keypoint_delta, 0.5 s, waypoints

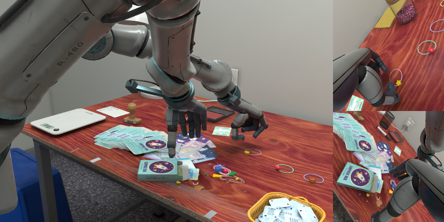R 30 321 737, 0 100 0, 35 0 94, 93, tips 15 -10 122, 21 103 119, 4 105 123, -13 105 119, -28 102 98. L 233 396 915, 0 100 -1, -94 0 -35, 11, tips 17 -26 104, 18 -68 104, 6 -36 86, -8 -31 77, -18 -32 70. Camera 1139, 0 32 95, 100 1 0

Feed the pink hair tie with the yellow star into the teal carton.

R436544565534501494466500507t500500500i500500500r500500500 L500499500495501499504501502t500501500i499498501m500499501r499499501l500500500
